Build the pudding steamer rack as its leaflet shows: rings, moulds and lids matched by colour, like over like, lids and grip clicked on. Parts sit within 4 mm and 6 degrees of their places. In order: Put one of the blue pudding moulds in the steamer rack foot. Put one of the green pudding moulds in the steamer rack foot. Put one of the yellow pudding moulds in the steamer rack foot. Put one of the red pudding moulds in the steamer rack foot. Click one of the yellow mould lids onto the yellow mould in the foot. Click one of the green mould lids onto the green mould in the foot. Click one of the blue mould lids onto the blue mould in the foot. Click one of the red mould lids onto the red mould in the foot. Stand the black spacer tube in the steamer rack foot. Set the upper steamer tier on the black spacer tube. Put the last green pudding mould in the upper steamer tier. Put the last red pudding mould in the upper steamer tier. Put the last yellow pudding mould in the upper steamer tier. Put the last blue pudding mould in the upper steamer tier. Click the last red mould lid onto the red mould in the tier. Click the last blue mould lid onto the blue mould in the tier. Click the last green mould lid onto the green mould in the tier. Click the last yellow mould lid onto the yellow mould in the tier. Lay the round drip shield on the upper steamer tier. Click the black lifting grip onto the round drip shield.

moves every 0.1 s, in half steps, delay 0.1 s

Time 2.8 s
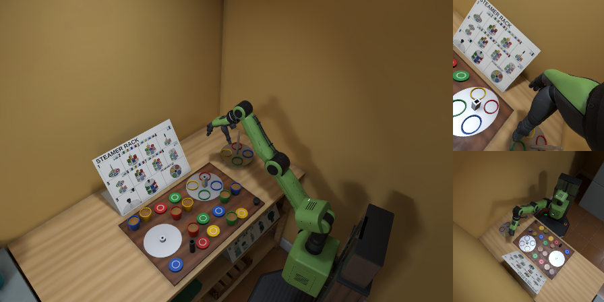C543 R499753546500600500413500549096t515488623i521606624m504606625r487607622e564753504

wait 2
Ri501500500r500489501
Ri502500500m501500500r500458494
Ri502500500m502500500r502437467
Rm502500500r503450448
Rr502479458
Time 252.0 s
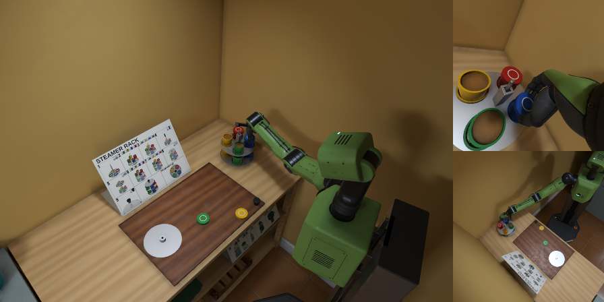C543 R539780580499600501512499599050t515515624i525580625m506581625r490543556e581739496

hold
hold
hold
R500516500
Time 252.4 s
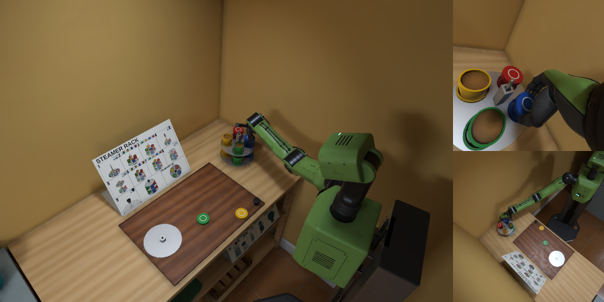C543 R539780580499600501512499599050t515515624i525580625m506580625r490543556e581739496

R500502500496502498500
R500486500
R499470498500502500500
R499460498
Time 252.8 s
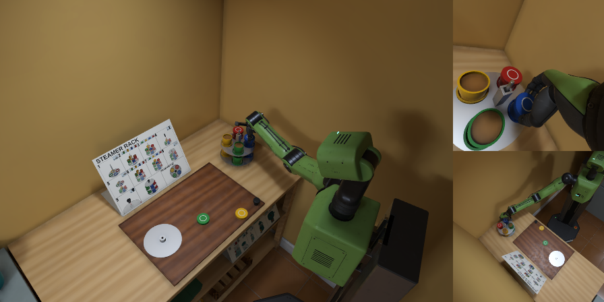C543 R539778580500600500513500599050t515515624i525580625m506580626r490543556e581739496

R500462497500502500500
R500478500
R498492501
hold
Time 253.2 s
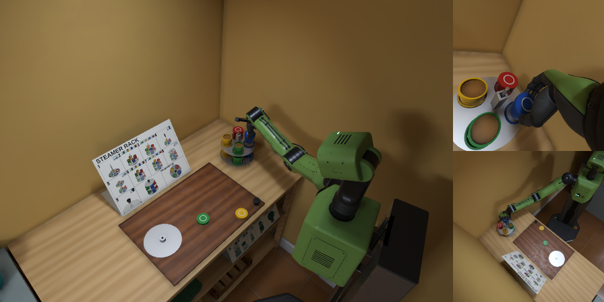C543 R539773580500600500514500599050t515515624i525580625m506580626r490543556e581737497

hold
hold
hold
hold
R500506500502498499500
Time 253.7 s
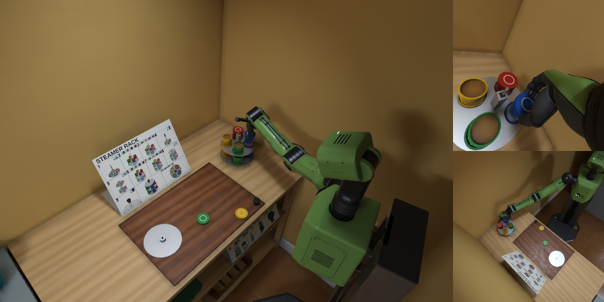C543 R539773580500600500514500599050t515515624i525580625m506580626r490543556e581737497

R500514500500494497500
R500522500500494497500
R500524500500494497500
R502524499
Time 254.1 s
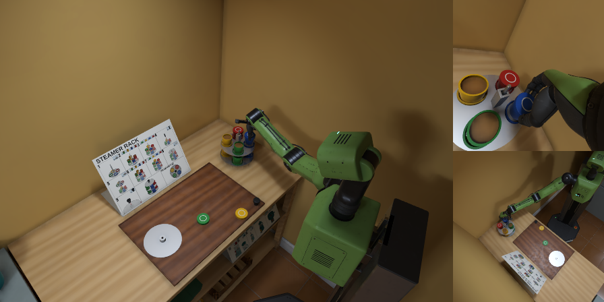C543 R539775580502600500511500599050t515515624i525580625m506580626r490543556e581738497

R500518500502498499500t504536490i497481497m499481495
R500510500t501513499i499494500m500493499
Rt500499500i500501500m500501500
R500502500500500500500t500498500i500502500m501502500
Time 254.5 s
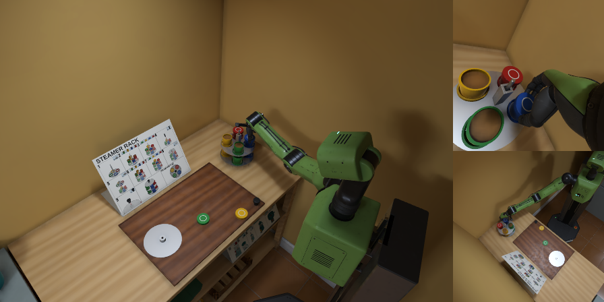C543 R539779580502600501509499600051t515514624i525580625m506581626r490543556e581739496

Rt500498500i500503500m500503500
Rt500497500i500504500m500504500
Rt500489499i500509500m500509500r500498504
Rt500493500i499506500m500506500r500499505
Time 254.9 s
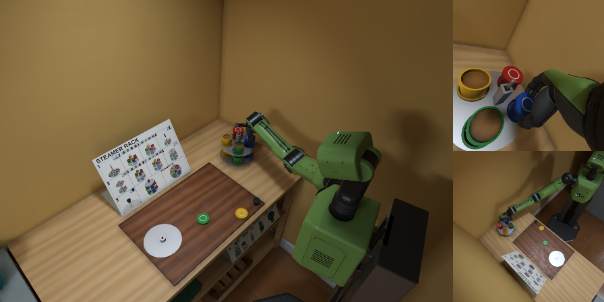C543 R539779580502600501509499600058t515510624i525583625m506584626r490543556e581739496

Rt500497500i499502500m500501500r500499505
Rr500499505
Rt501502500r500499504
Rr500499503
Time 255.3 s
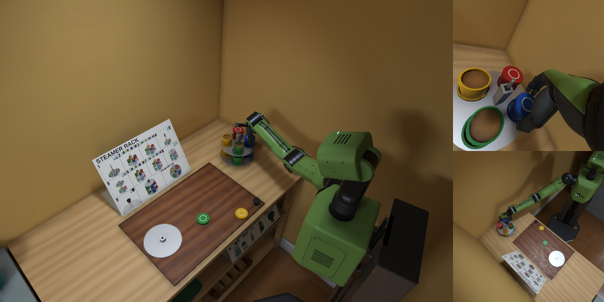C543 R539780580502600501509499600069t514504624i524589626m506589626r490542562e581739496

Rr500499502
Rt500501500
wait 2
R499482498
R496462495500502500500
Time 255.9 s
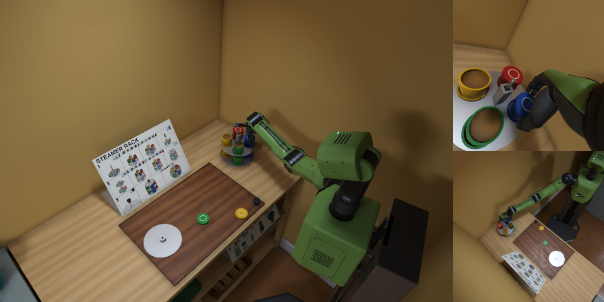C543 R539779580502600501509499600068t515506624i524588626m506588626r490540566e581739496

R488446477
R476444453500500500500
R464468427500494500500
R459496409500488500500
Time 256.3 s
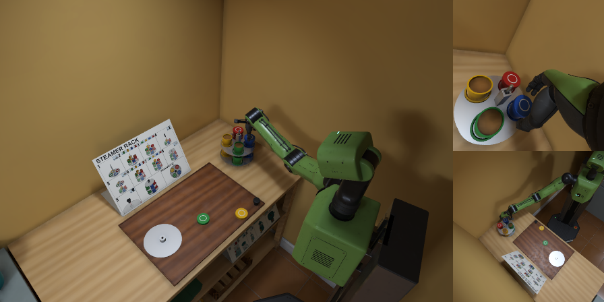C543 R537770575502600501509499600067t515506624i524588626m506588626r490540566e582740496

R458516397497484500500
R459518396497482500500
R462518394498478501500
R467518393498476501500
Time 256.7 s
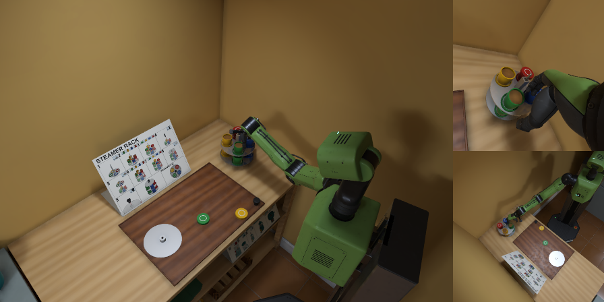C543 R529771555502600501499499600067t515506624i524588626m506588626r490540566e584750489

R472520390497472500500
R475520390497470500500t500499500
R481520388498468501500
R486520389498468501500
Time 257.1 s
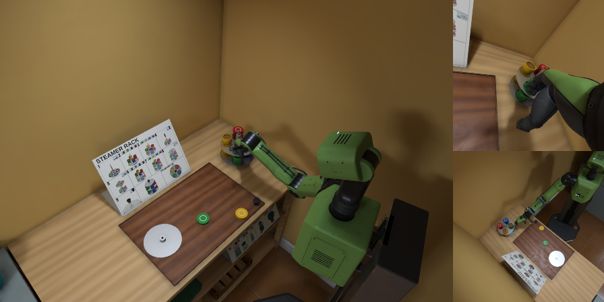C543 R524774533502600501480499598067t515506624i524588626m506588626r490540566e588760479

R492520387497466500500
R497520386497464500500m500501499
R502520387498464501500
R508522388498464501500
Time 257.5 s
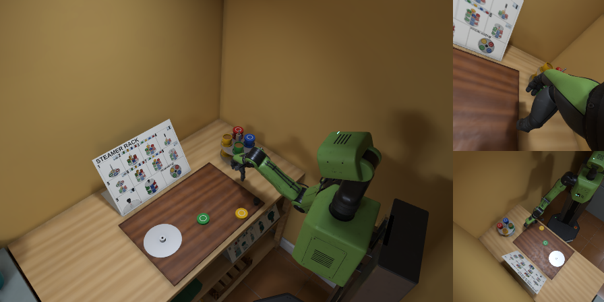C543 R523778510501600501457499590068t515505624i524588626m506588626r490540566e592769466

R514522391497466500500
R519528397497466500500
R518548415497470500500
R514568438498476501500
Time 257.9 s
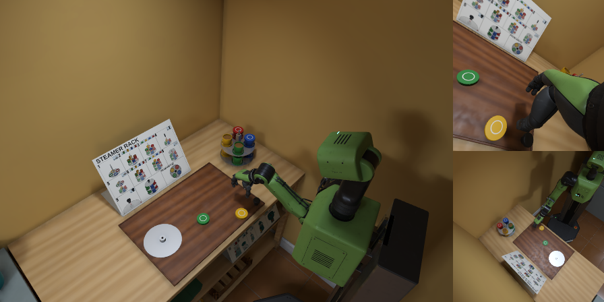C543 R527783488500600501436499576069t515505624i524588626m506589625r490540566e600776450

R507566465498486501500
R502550486
R498526497500498500500
R499510498
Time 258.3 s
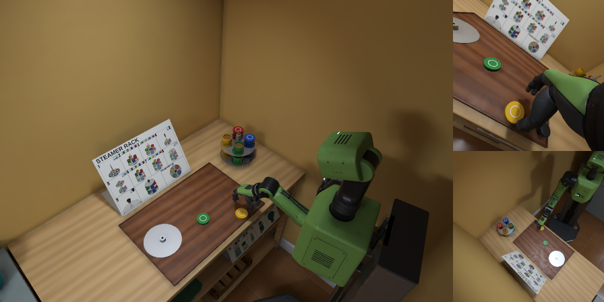C543 R529795480500600500427500568069t515505624i524588626m506589625r490540566e608779439

R500502500500500500500
R500500500
hold
hold
hold
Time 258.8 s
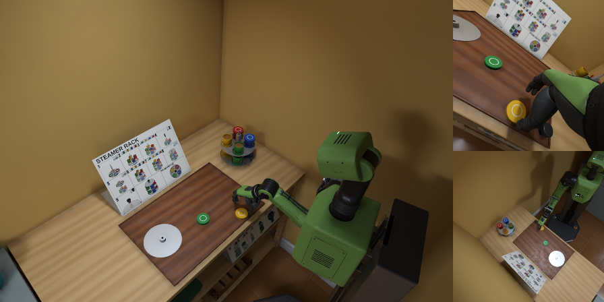C543 R529796480500600500427500568069t515505624i524588626m506589625r490540566e609779438

R500518500500498500500
R498536501
R500552500500496500500
R500556500500496500500
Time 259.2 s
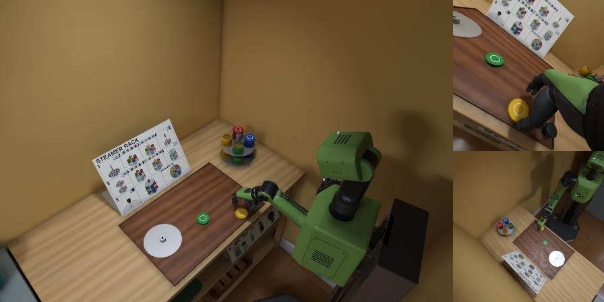C543 R528801480500600500426500567069t515505624i524588626m506589625r490540566e610779437

R500548500
R500532500500498500500
R500516500
hold
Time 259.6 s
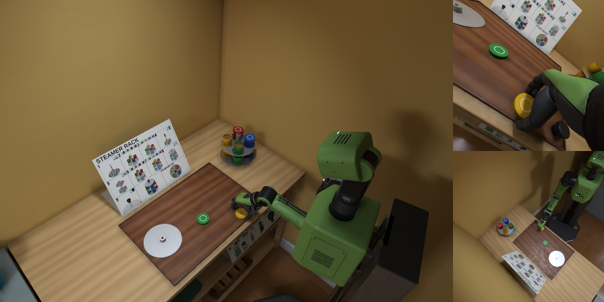C543 R528810480500600500425500566069t515505624i524588626m506589625r490540566e612779435

R500502500
Rt500501500i499496500m500496500
Ri499489500m500488500
Ri500489500m500488500
Ri500489500m500488500
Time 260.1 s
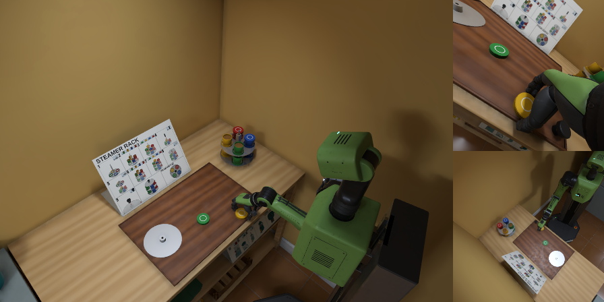C543 R529810480500600500425500566065t515504624i523584626m506584625r490540566e612779435

Rt500503500i500499499m500499500
Rt500510501i500499500m500500499r500500499
Rt501511500m500500499r500500497
Ri500497500m500498500
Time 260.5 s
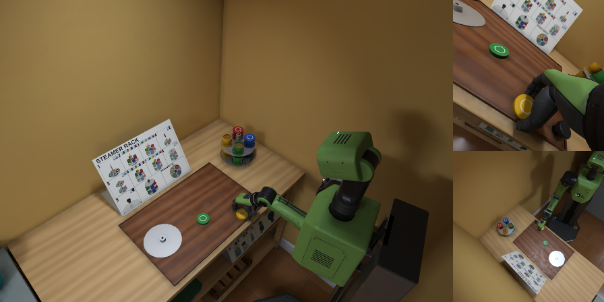C543 R528810480500600500425500566058t515504624i524577625m506577625r490540566e612779435

Rm500497500r500500497
R498502501t500510500i499495499m500496500r500501498
Rt500512500i499495499m500495499r500501498
R500500500t501513499i499494499r500501498
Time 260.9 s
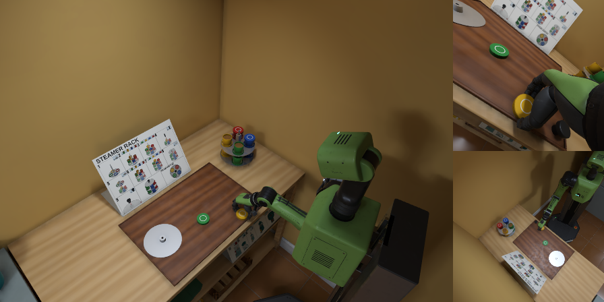C543 R529810480500600500425500566054t515507624i524577625m506577625r490540562e612779435

R501488502t501514499m500494499r500501498
R500474503501502502500t501515499i500493499r500501498
R498466501t501515499m500493498r500501498
R500466500500502500500t501517499i499492499m500492498
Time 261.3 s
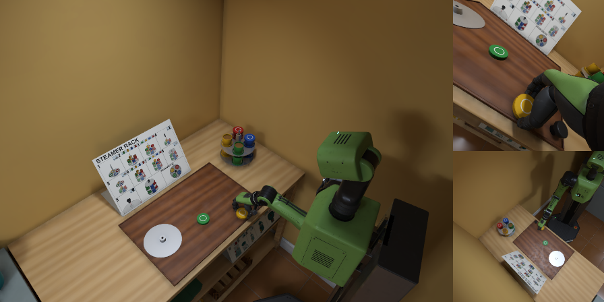C543 R529807480500600500425500566053t515509624i524577625m506577625r490542560e612779435

R500478500
Rt502519498i499491499m500491498r500500498
R500498500
hold
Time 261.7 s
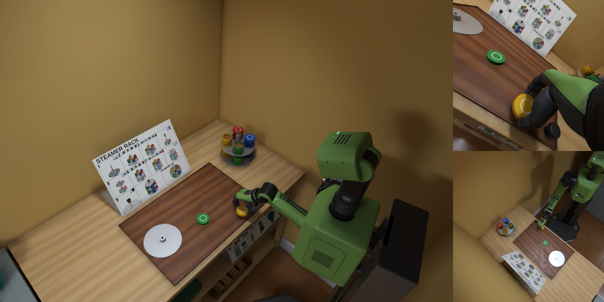C543 R528803480500600500426500567052t515509624i524576625m506576625r490542558e611779436

B500500501
B500500510
B500500526
R497500500 B500500544
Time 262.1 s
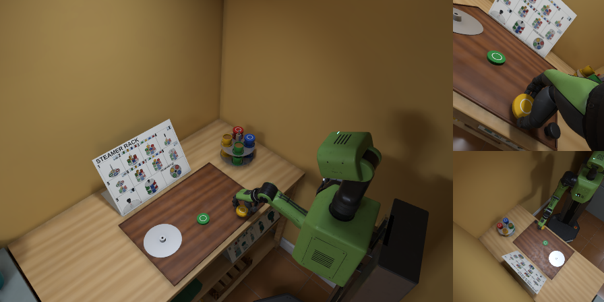C543 R528803479500600500425500566052t515509624i524576625m506576625r490542556e610779437

B500500557
B500500565
R499500498 B500500566
B500500561
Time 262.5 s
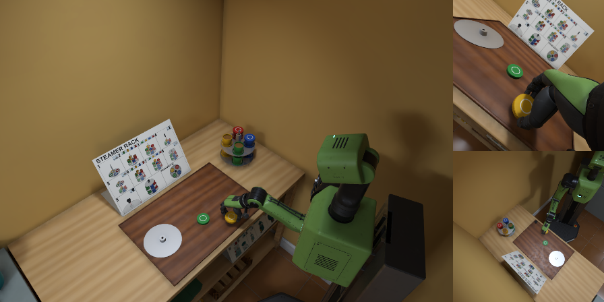C543 R513803468500600500416500554052t515509624i524576625m506576625r490542556e601779438

B500500548
B500500532
R503500500 B500500514
R504500502
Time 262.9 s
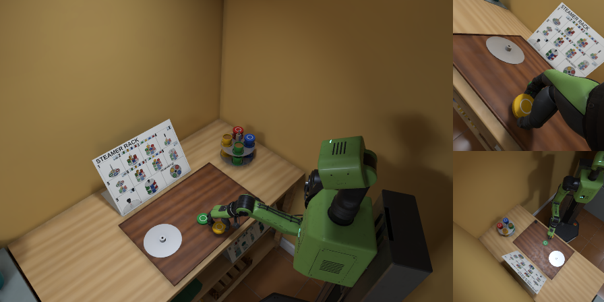C543 R501803455500600500409500541052t516509624i524576625m506576625r490542556e593779439

hold
hold
hold
hold
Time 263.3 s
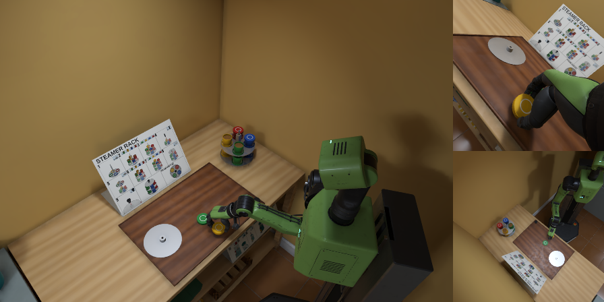C543 R501803455500600500409500541052t516509624i524576625m506576625r490542556e593779439

R492494516500506500500
R483486535500514500500
R471478558500522500500t500519498r500501499
R463474579500530500500
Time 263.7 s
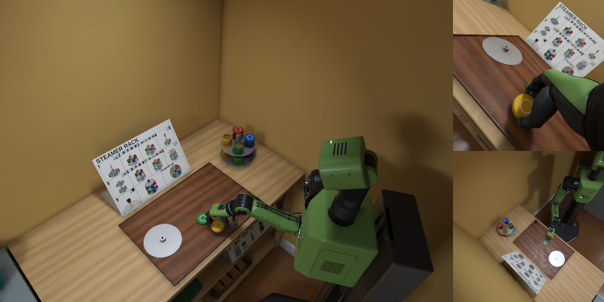C543 R500801458500600500411500545052t516509624i524576625m506576625r490542556e591778442

R464470590500536500500
R469468594500538500500
R475468592500538500500t501512498i499491499m500492499
R481470593500538500500t501508499m500493500
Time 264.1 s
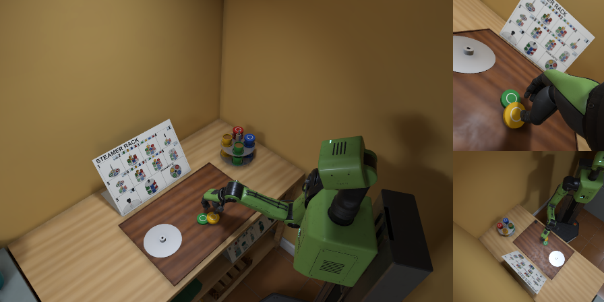C543 R492796476500600500424500565027t515526623i523568624m506568623r490543556e580774455

R488476575500530500500t499494502i501503501m500504502r500497511
R497488540501516502500t499492503m500506503r500498507
R501496512t499493502m500505502r500499505
Rr500500503
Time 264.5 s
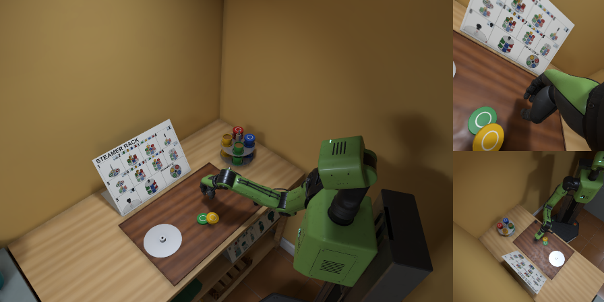C543 R489791490500600500440500580026t515526624i524567625m506568625r490541563e573770464

Rr500499503
hold
hold
hold
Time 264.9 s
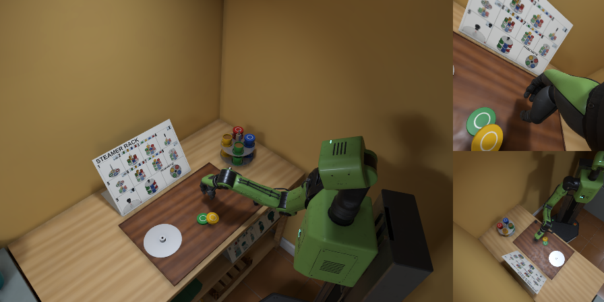C543 R489791490500600500440500580029t515524624i524569625m506569626r490540566e573770464

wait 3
R508500504500504500500t500497500i500503500m500503500
R517500507500508500500t500496500i500504500m500505500
R532500514500516500500t500490500i500510500m500510500
R545500517500520500500t500496500i500503500m500503500
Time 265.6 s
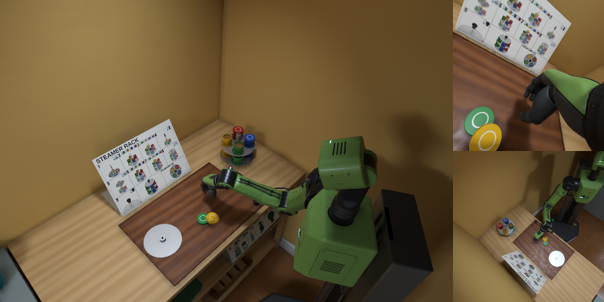C543 R491791491500600500442500581034t515522624i524571625m506572626r490540566e575769465

R547500520500524500500t500490500i500509500m500509500
R543500518500524500500t500497500i500503500m500503500
R532500514500518500500t500490500i500511500m500511500
R521500509500512500500t500492500
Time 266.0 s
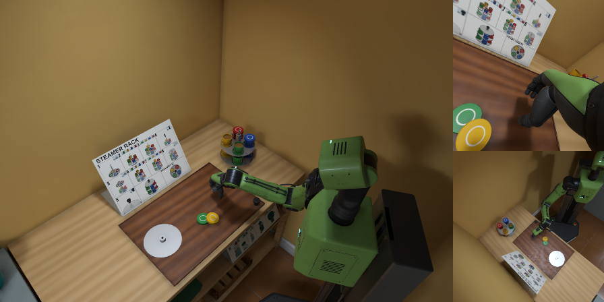C543 R500791495499600500456500590052t515513624i524580625m506581626r490540566e581768469

R511500505
R504500502500502497500
hold
R500498500500500500500
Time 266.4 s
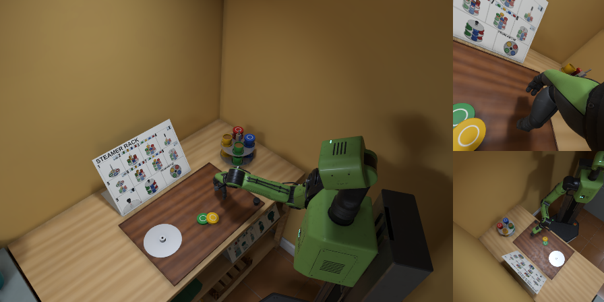C543 R503791496500600500461500592067t515506624i524588625m506588626r490540566e583767471

hold
hold
B500500501
B500500510
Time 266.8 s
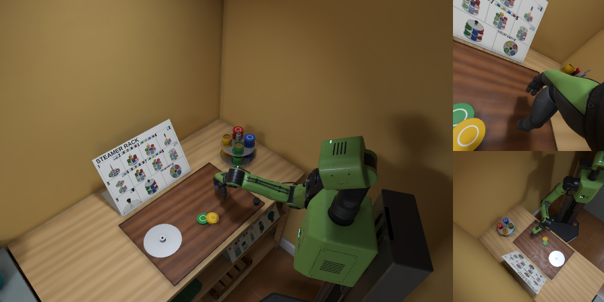C543 R503791496500600500461500592068t515505624i524588625m506588626r490540566e583767471

B500500526
R496500498 B500500544
B500500557
B500500564
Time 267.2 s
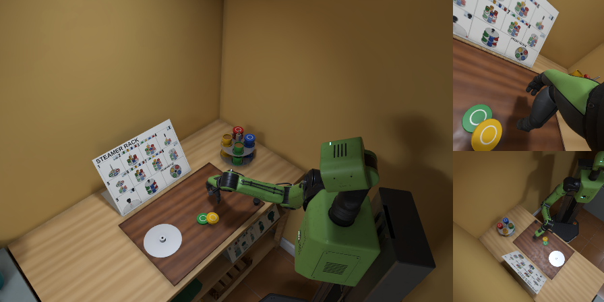C543 R493791488499600500453500588068t515505624i524588625m506588626r490540566e577767470

B500500566
B500500560
B500500549
B500500532
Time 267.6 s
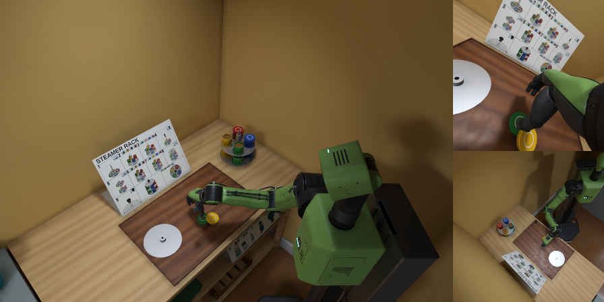C543 R475791467500600500438500578068t515505624i524588625m506588626r490540566e561767465

B500500514
R503500500
hold
hold
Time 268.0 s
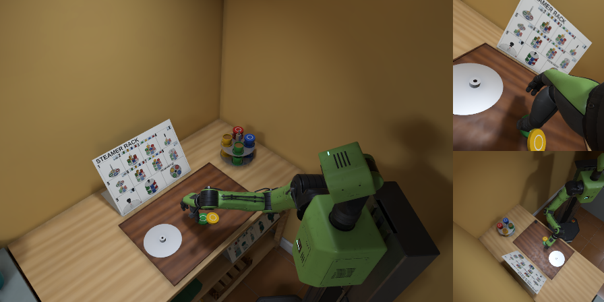C543 R472791462500600500434500576068t515505624i524588625m506588626r490540566e556767463

R500500500
hold
R500500500
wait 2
R508504504500504500500
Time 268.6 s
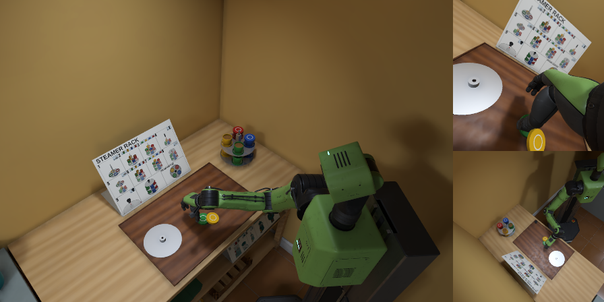C543 R472791463500600500435500576068t515505624i524588625m506588626r490540566e556767463

R517506510500508500500
R529512519500514500500
R538514525500520500500
R542518527500524500500
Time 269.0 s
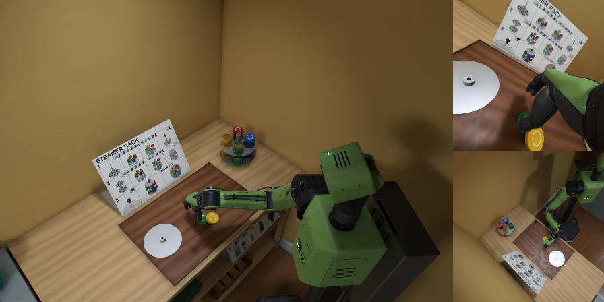C543 R475792465499600500439500579068t515505624i524588625m506588626r490540566e559766465

R539516526500524500500
R529512519500520500500
R518506511499512498500
R509502506500506497500
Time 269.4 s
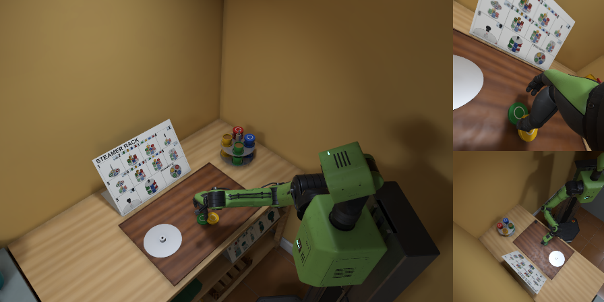C543 R483796470499600500453500588068t515505624i524588625m506588626r490540566e565764470

hold
R500500500500500500500
hold
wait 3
R500510500500496500500
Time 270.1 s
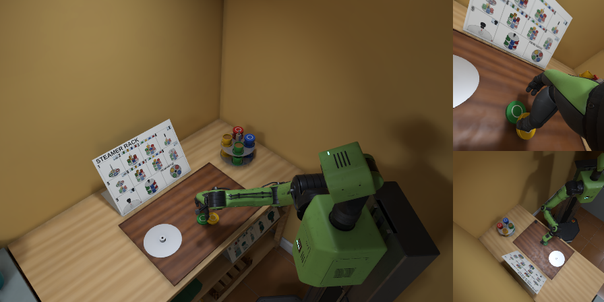C543 R484796471500600500455500589068t515505624i524588625m506588626r490540566e565764470

R500522500500492500500
R502538499500484500500
R502546499500480500500
R500546500500480500500
